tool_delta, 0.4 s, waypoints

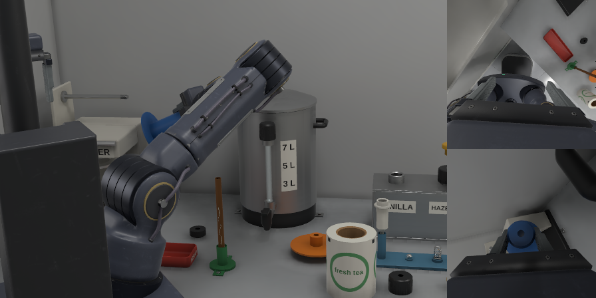R -131 478 1816, -50 46 73, 31 88 -35, 51. L -409 297 1348, 0 100 0, 90 0 43, 110. Base. Camera 732, -1 29 96, 100 5 0

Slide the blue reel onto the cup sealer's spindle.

R500436490516482548489 L500500500500500500500
